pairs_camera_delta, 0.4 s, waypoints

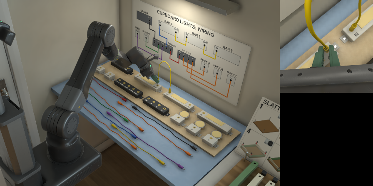R 99 -76 1980, 55 61 57, 14 61 -78, 12. Camera 1233, 1 -79 -61

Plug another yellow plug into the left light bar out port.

position x=+0 y=+3 z=+1 rotation rx=+0.4 ry=+0.9 rz=-1.1 grip=-12
